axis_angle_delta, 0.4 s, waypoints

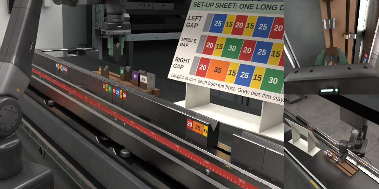R 627 -45 129, 0 0 -100, -90 44 0, 36. Base. Camera -598 -863 339, 84 47 -25, 50 -87 3

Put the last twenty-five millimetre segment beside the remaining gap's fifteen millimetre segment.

position: -9.6 -11.1 0.1; gripper: 2.6
base: 0.0 0.0 0.0
